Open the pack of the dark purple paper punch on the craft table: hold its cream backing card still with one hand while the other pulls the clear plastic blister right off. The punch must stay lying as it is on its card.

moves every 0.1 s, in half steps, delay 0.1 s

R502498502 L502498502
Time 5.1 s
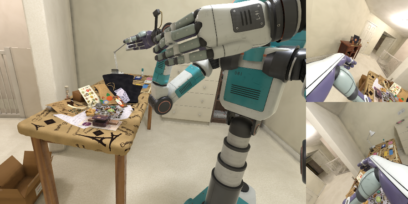C520 R469501450405530494494498600093t515490622i521603619m504605623r487605619l472601598e512569437 L514501335457544579588502547093t515510622i521397619m504395623r487394619l472399598e594554317

Lt507496501i500497499m500499500
Lt534477501i501491496m500490498r500496499
Lt556447489i503477487m500481494r498486493l497496497
Lt552422469i505470479m500465482r497476485l494491493
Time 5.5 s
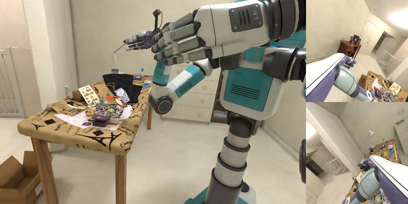C520 R469500451405530495494498600093t515490622i521603619m504605623r487605619l472601598e512569438 L513501335457544579588502547093t536499624i522391617m504390622r487392619l472398598e594554317

Lt516413455i504474478m500469481r496470477l491485487
R500500496 Lt489434461i503485485r497478480l491485485
Lt478463478i501497497m501490491r498493493l495494493
Lt485488495i500502503r499498498l498498498
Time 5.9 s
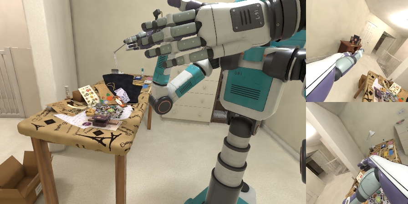C520 R469501450405530494494498600093t515490622i521603619m504605623r487605619l472601598e512569437 L513501335457544579588502547031t568405578i526361594m504356603r483361596l462382584e594554317

Lt492501506i501508508m500521515r500507507l500502502
Lt491511513i502513512m500576521r503551523l502522515
Lt485517516i502521516m501609488r507597503l511562515
Lt479518512i502517511m501592458r508598473l517580490
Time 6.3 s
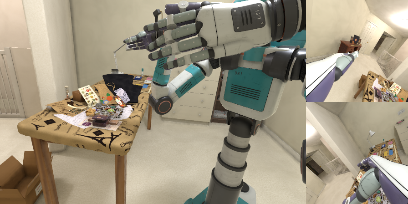C520 R469501450405530494494498600093t515490622i521603619m504605623r487605619l472601598e512569437 L514501335457544579588502547004t553405585i528372604m504400624r484389616l462394594e594554317

Lt483513508i501512507m501546458r507562455l516565469
Lt490504500i500508504r503522463
Lt495503501m500503491l506507484
Lt499503500m500501493r500501496l502501495
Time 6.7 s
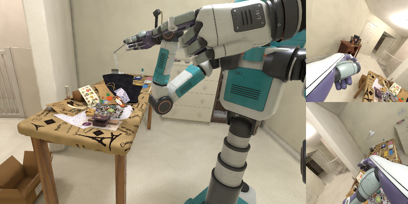C520 R469501450405530494494498600093t515490622i521603619m504605623r487605619l472601598e512569437 L514501335457544579588502547000t534419594i529388615m505470581r491473574l480470571e594554317

Rt500498500i500502499 Lr500501497l501501497
Rt500491498i500510495m500506497r500503499 Lr500501497
Rt499483493i500517490m500511493r500507496l499506496 Ll501500497
Rt500478487i500521484m500518487r500519488l498513490 Lr500500498l502500497
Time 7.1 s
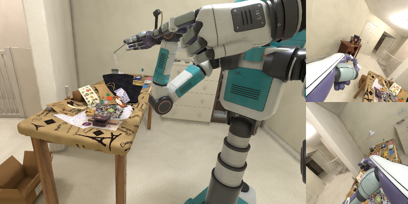C520 R469501450405530494494498600093t515485621i521609617m504608621r487607619l472602598e512569437 L514501335457544579588502547000t533422595i529390616m505471574r492474570l480471568e594554317

Rt500481485i500517485m500518486r500520485l497519482
Rt499490490m500512490r500517487l497517482 Ll501500498
Rt500496495i500505494m500510492r500507493
Rt500499497r500505494 Ll501500499
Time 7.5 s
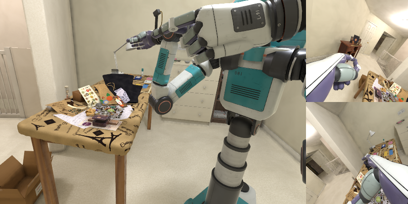C520 R469501450405530494494498600093t514464607i521629601m504627607r487628604l468622580e512569437 L514501335457544579588502547000t533422595i529390616m505471574r492474568l481471565e594554317

Rt501499499i500499501m500502499r500501498l501500501
R498498500502498500500t501503501i500494505m500494505r500493506l502496505 L500502504
R494498498504496500500t500507504i500491508m500490508r500489510l503493508e508504492 L498506508498502500500
R486498497508492500500t500508508i500489509m500488510r500489509l503492510e515510483 L499514516494504500500
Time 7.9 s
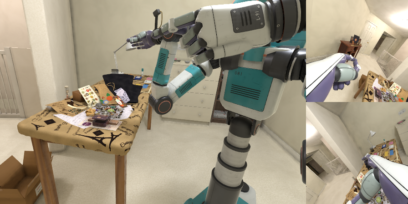C520 R469500450405530494493497600093t515465606i521627602m504628607r487627604l469621580e512569437 L513502335457544579588502547000t533422595i529390616m505471574r492474568l481472565e594554317

R475498491514486499500t500510508i500489509m500489509r500490507l502493508e519514483 L497524524492504502500
R467500488520482499500t500512508i500494505m500495504r500495504l501494507e518516493 L496532534490506503500
R463500484524478501500t500505503i500495504m500495503r500496503l500497503e514516503 L496538542486508501500
R461500480526474501500t500502501i500496502m500497502l500496503e509516518 L496542544486508503500
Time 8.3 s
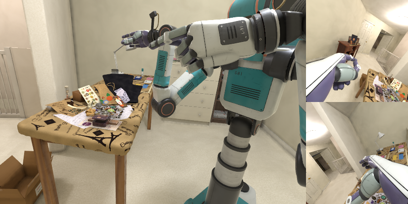C520 R463500447406532487481485597093t515477616i521616612m504617616r487616613l471612590e516571435 L513508342460549577590507543000t533422595i529390616m505471574r492474568l481472565e595558319

R461502478526474501500t500500499e506514532 L494544544486508503500
R463504480526474501500t500501500 L494544544486508503500
R467506478526474499500t500503501i500501500 L494544544486508503500
R469508476526474499500t500505502i500497502m500498501 L494544544486508501500
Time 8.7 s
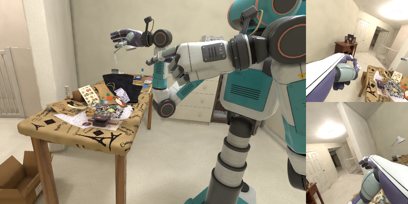C520 R454501442410536475462466586093t515479617i521612614m504614618r487615614l471609593e517574440 L511518351463557574592513536000t533422595i529390616m505471574r492474568l481472565e597564323

R471512476528474500500t500501500i500500501m500499500 L496544544484508501500
R473514477528474500500t500501500m500500499 L496544544484508503500
R475514475526474499500i500501499m500501499 L494542544486508503500
R477518475526474499500e503504550 L494544542486508503500
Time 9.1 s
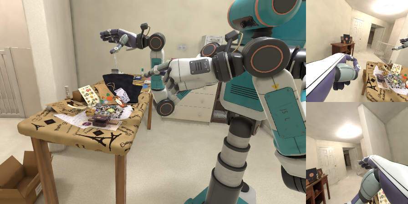C520 R448505436416543466446450568093t515482617i521612615m504613618r487614614l471609593e518576449 L510528361467565569594518529000t533422595i529390616m505471574r492474568l481472565e598568326

R479520475526474501500e503504554 L494544542486508503500
R481522477526474501500e505502552 L494544544486508501500
R483526477526474499500t500499500 L494544542486508501500
R485528479526474499500 L494544542486508503500
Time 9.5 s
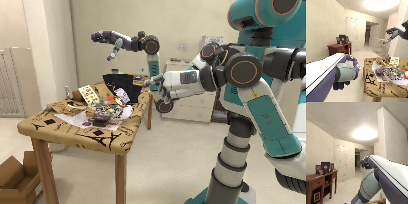C520 R443510430424551460435438544093t515482617i521612614m504614618r487614614l471609593e518577460 L509539370470572563595522521000t533422595i529390616m505471574r492474568l481472565e599572330

R487528479526474499500 L494544542486508503500
R489532481526474499500 L494542542486508503500
R491534480526474501500 L492544542484508503500e504502498
R493536482526474501500 L492544542484508503500e503496490
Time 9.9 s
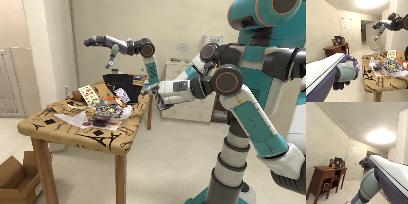C520 R440517425433561457428433517093t515481618i521612614m504614618r487614614l471609593e519576471 L508549380472577557596526512000t533422595i529390616m505471574r492474568l481472565e600575334

R495538484526474499500 L492544540486508501500e500502502
R497540488526474499500 L492544540486508501500
R499542490526474499500 L492544542486508503500
R499544490526474499500 L490544541486508503500e494500506
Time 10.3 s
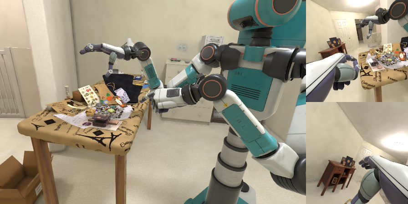C520 R439526422442570458427432488093t515481618i521612614m504614618r487614614l471609593e520573483 L506559388475583549596528503000t533422595i529390616m505471574r492474568l481472565e600576334

R502544492526474499500 L488542541486508503500e492488492
R504546496526474499500 L488542539486508503500e488494501
R504550500526474499500 L488542539486508503500
R504550502528474498500 L484542539486508503500
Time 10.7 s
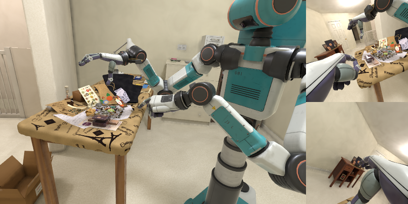C520 R440537420450579463432438461093t515481618i521612614m504614618r487614614l471609593e522568494 L503569397476588541595529494000t533422595i529390616m505471574r492474568l481472565e598575335

R506550504528474498500 L482542539486508503500
R508552506526474499500 L480540537486508503500
R509554510526474499500 L476538535486508503500
R507552514526474499500 L472538534484508503500
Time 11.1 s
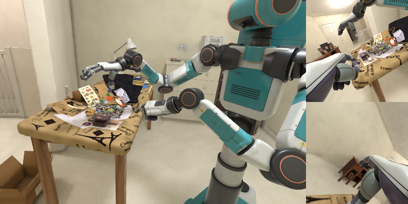C520 R442549422458586471442450436093t515481618i521612614m504614618r487614614l471609593e522562503 L498579405477591533594530484000t533422595i529390616m505471574r492474568l481472565e594576341

R509552516526474499500 L468536532484508503500
R509552518526476499500 L464532530486508503500
R507552522526476499500 L459530526486508503500
R507552524528474498500 L457528524486508503500
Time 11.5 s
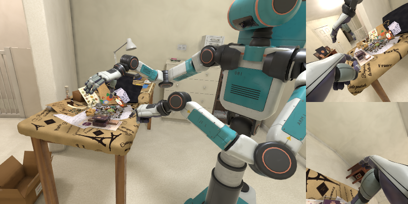C520 R443561426463591482456465417093t515481618i521612614m504614618r487614614l471609593e523555510 L491587412477594524592529475000t533422595i529390616m505471574r492474568l481472565e588575346

R508552528528474498500 L455526522486508503500e454466508
R508546528524476499500 L457522520486508503500e450452497
R505544526522478499500 L461520516488506503500e454452499
R503536524520482499500 L467516512490504503500e462462504
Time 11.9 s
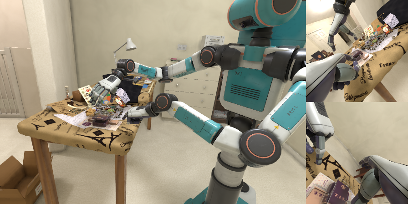C520 R445573432466594493473483405093t515481618i521612614m504614618r487614614l471609593e522549514 L481593416477596515590527466000t533422595i529390616m505471574r492474568l481472565e578568349

R505526522516486499500 L475512511492504502500e470472508
R505516516512490499500 L482508507496504500500e478478505
R501512510506494500500 L488504503498502500500e486482501
R498504506 L492502502e490486501
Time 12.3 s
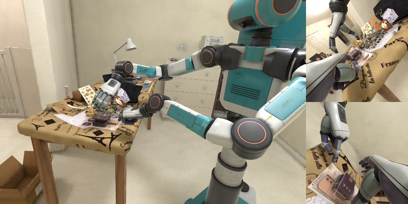C520 R446579436467594500483494402093t515481618i521612614m504614618r487614614l471609593e521546515 L475596418476597510589526462000t533422595i529390616m505471574r492474568l481472565e571561350

R500500502502500500500 L498500502e496494500
hold
hold
hold
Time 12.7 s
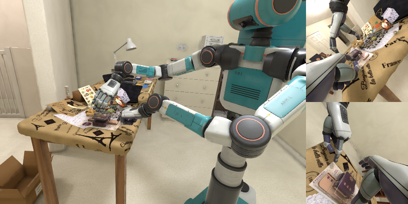C520 R445579437467594501483495402093t515481618i521612614m504614618r487614614l471609593e521545515 L475596418476597510589526462000t533422595i529390616m505471574r492474568l481472565e570559350

hold
hold
R504498500 L504498500
hold
hold
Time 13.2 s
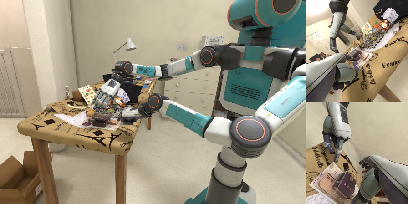C520 R446579437467594501483495402093t515481618i521612614m504614618r487614614l471609593e521545515 L475596418476597510589526462000t533422595i529390616m505471574r492474568l481472565e570559350

hold
R500506500t500503501i500499501m500499501r500498501l500498502 L498502502
R500514498t500504501i500499500m501500500r500496502 L494504502e490488501
R498528498500498500500t500514504i500495502m500497501r500497502l500498502 L488506505e486480501
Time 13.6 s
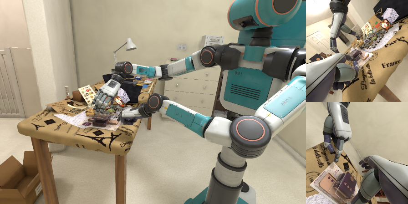C520 R446580437467594501483495402093t515482618i521611614m504613618r487614615l471608593e521546515 L475596418476597510589526462000t533422595i529390616m505471574r492474568l481472565e570559350

R498538498t500501501i500498502m500498502 L484508505500502500500e484482507
R500542500t500505501i500497501m500498500 L484510507e485484511
R500540500t501515502i500492502m500495501 L484510507e485484511
R500536500t500497499i500499500m500501500 L482510507e485486513
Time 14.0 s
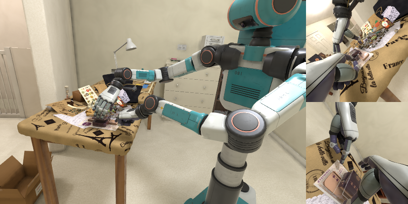C520 R445588436467594501484495401093t515489620i521608616m504611619r487611616l471607595e522549514 L471598420476597510588526461000t533422595i529390616m505471574r492474568l481472565e567555351

R502530500t500502501i500497502m500498501r500496502l500496503 L484510505e487488513
R502520500t500509501i500494502m500497501r500494503l500495504 L486510505e491492513
R500510500t500518502i500490503m500493501r500494503l500495503 L488508505
R500506500t501528501i500485504m500491502 L490510503
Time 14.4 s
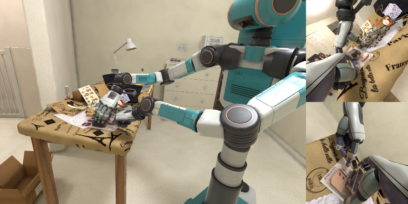C520 R445594436467594501484495401093t515496622i521603618m504607620r488607618l471603598e523552513 L468601421476597511588526461000t533422595i529390616m505471574r492474568l481472565e564553354

Rt502534500i500481504m500491502 L492512502
L494510504
Rt504542496i499470505m500486502r500496500l500498502 L496510502
Rt504542495r500493500l500495503 L496510500
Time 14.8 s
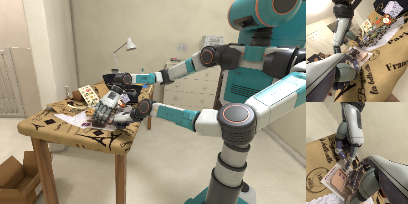C520 R445594436466594501484495401089t514498623i521603618m504600622r488604620l471601598e523552513 L466603421476597510588526461000t533422595i529390616m505471574r492474568l481472565e563553356

Rt504543495r500491500l501493504 L498508500
R500506502m500490501 L498506502
L498504502
R500506504t504545494r500495501
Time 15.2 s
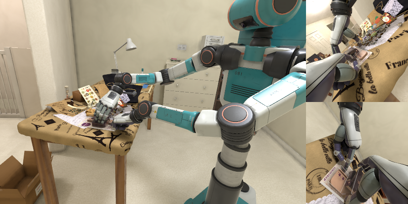C520 R445594436466594500484495401088t514497623i521603619m504598623r488598619l472594602e523552513 L465605421476597510588526461000t533422595i529390616m505471574r492474568l481472565e563553358

L500502500
hold
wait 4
L498498500
hold
